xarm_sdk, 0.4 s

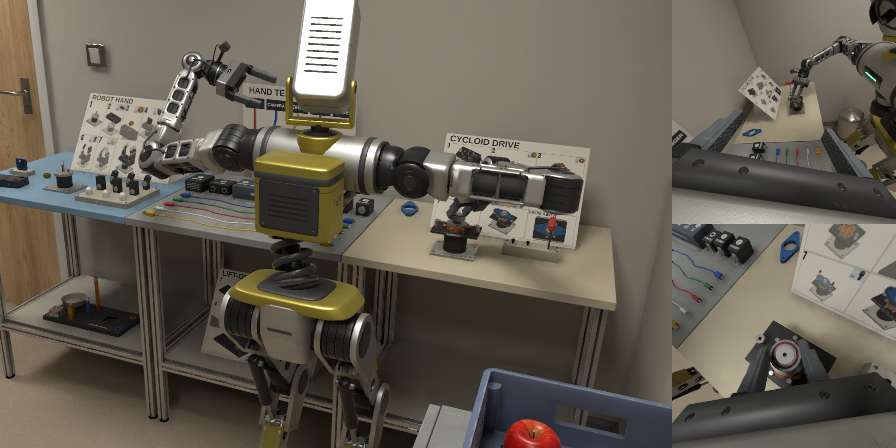R 404 -263 118, 46 47 -76, 72 -69 1, 41. L 340 291 404, 19 -94 -28, -90 -6 -43, 110. Base. Camera -1310 -551 704, 88 33 -35, 36 -93 3
right.set_servo_cartesian([404.3, -263.4, 117.6, 179.5, -40.8, 46.5])
right.set_gripper_position(314)
left.set_servo_cartesian([340.0, 290.9, 404.1, -122.8, -59.3, -139.3])
left.set_gripper_position(850)
base.move(0.0, 0.0, 0.0)

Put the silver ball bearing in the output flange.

right.set_servo_cartesian([404.4, -263.6, 105.7, 179.5, -40.8, 46.5])
right.set_gripper_position(237)
left.set_servo_cartesian([339.9, 291.0, 404.0, -122.8, -59.3, -139.3])
